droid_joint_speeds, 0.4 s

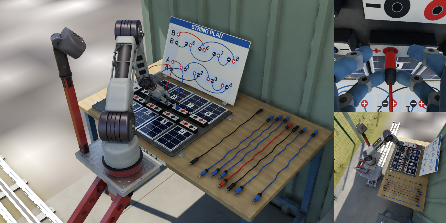R joints -38 49 109 66 -19 -128, 779 334 79, 56 5 -83, -11 99 -1, 43, tips 18 -29 147, 18 30 147, -18 14 144, -18 -15 144. Torso joints 513. Camera -415 -1007 1267, 55 60 -58, 71 -70 -6

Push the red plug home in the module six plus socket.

[0.00, 0.00, 0.00, 0.00, 0.00, 0.00, 0.66, 0.000, 0.000, 0.000, 0.000, 0.000, 0.000, 0.000, -0.002, 0.004, 0.000, 0.002, 0.004, 0.000]
